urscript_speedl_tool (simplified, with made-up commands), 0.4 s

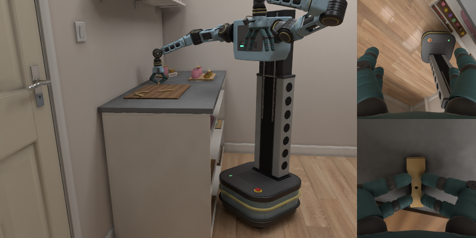R -154 351 2178, 0 100 1, 99 0 12, 11, tips 19 -14 108, 19 13 109, -19 14 108, -19 -13 108. L 351 76 1385, 0 100 0, -53 0 85, 112, tips 19 66 131, 19 -66 131, -19 -66 131, -19 66 131. Base. Camera 1171, -1 27 96, 100 4 0

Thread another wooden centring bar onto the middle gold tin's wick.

right: speedl(in_tool([-0.031, -0.012, -0.033, 0.00, 0.00, 0.24]), a=5)
right: rq_move(255)
right: set_thumb([0.000, 0.000, 0.000])
right: set_index([0.000, 0.000, -0.001])
right: set_middle([0.000, 0.000, 0.000])
right: set_ring([0.000, 0.000, 0.001])
left: speedl(in_tool([0.000, 0.000, 0.000, 0.00, 0.00, 0.00]), a=5)
left: rq_move(0)
left: set_thumb([0.000, 0.000, 0.000])
left: set_index([0.000, 0.000, 0.000])
left: set_middle([0.000, 0.000, 0.000])
left: set_ring([0.000, 0.000, 0.000])
set_base([0.000, 0.000, 0.000])
